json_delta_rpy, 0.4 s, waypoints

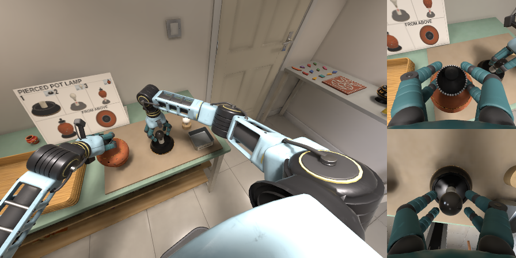R 576 -145 100, -1 0 -100, 3 -100 0, 50, tips 19 -33 131, 19 33 131, -19 33 131, -19 -33 131. L 584 63 198, 71 -33 -62, -42 -91 0, 32, tips 19 24 131, 19 -24 131, -19 -28 132, -19 28 132. Base. Camera 121 -43 629, 55 -37 -75, -55 -83 0

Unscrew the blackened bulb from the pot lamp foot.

{"right": {"position": {"x": 0.1, "y": -0.1, "z": 0.4}, "rotation": {"roll": 0.0, "pitch": -0.1, "yaw": 0.0}, "grip": 0.34, "thumb": {"thumb_x": 0.0, "thumb_y": 7.0, "thumb_z": 0.0}, "index": {"index_x": 0.0, "index_y": -6.6, "index_z": 0.0}, "middle": {"middle_x": 0.0, "middle_y": -6.6, "middle_z": 0.1}, "ring": {"ring_x": 0.0, "ring_y": 6.6, "ring_z": 0.0}}, "left": {"position": {"x": -0.4, "y": 0.1, "z": 0.9}, "thumb": {"thumb_x": 0.0, "thumb_y": 0.2, "thumb_z": 0.0}, "index": {"index_x": 0.0, "index_y": 0.3, "index_z": -0.1}, "middle": {"middle_x": 0.0, "middle_y": 40.9, "middle_z": -18.1}, "ring": {"ring_x": 0.0, "ring_y": -40.9, "ring_z": -19.0}}, "base": {"forward": 0.0, "left": -0.2, "turn_left": 0.0}}
